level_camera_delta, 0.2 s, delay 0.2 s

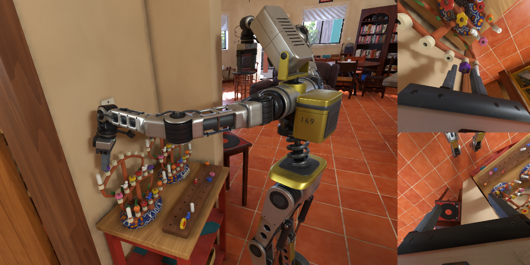R 239 127 1142, 0 100 0, -72 0 -69, 110. L -385 408 719, -25 97 -3, 15 1 -99, 31. Base. Camera 1456, -2 38 92, 100 6 0

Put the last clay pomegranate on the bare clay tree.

R500500500 L553484550500504501500 B500500500
